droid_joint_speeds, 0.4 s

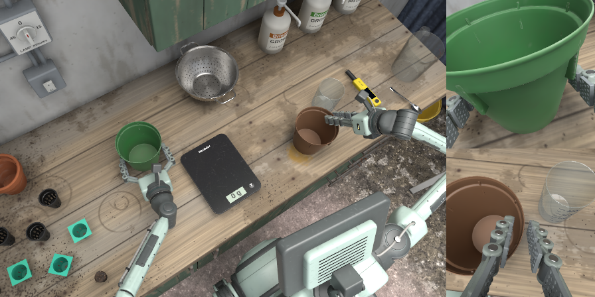R joints 91 86 -45 130 -84 95 51, 441 -330 119, 62 6 -79, -6 -99 -12, 20. L joints -46 129 39 121 -159 41 103, 681 199 37, 93 -16 -34, -17 -99 0, 115. Torso joints 253. Camera 210 298 1116, 30 -27 -92, -55 -83 6

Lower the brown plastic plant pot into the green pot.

[0.00, 0.00, 0.00, 0.00, 0.00, 0.00, 0.00, 1.00, 0.00, 0.00, 0.00, 0.00, 0.00, 0.00, 0.00, 0.11, 0.000]
